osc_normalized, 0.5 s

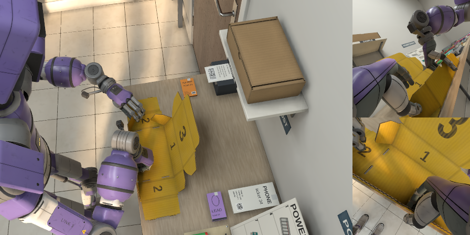R 307 -32 19, -46 1 -89, 89 -1 -46, 11, tips 15 31 124, 20 57 124, 4 58 123, -12 57 122. L 331 133 62, 43 -52 -74, -46 58 -67, 45, tips 15 -16 125, 21 -76 126, 4 -76 125, -13 -77 122. Base. Camera 392 -522 1214, 7 47 -88, 98 -18 -2

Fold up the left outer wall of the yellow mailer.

[0.000, 0.000, 0.000, 0.000, 0.000, 0.000, 0.72, 0.000, 0.000, 0.000, 0.000, 0.000, 0.000, 0.000, 0.000, 0.000, 0.000, 0.000, 0.000, 0.120, -0.234, -0.002, -0.002, -0.001, -0.553, 0.09, 0.005, -0.007, -0.006, 0.000, 0.000, 0.000, 0.000, 0.000, 0.000, 0.000, 0.000, 0.000, 0.000, 0.000, 0.000]
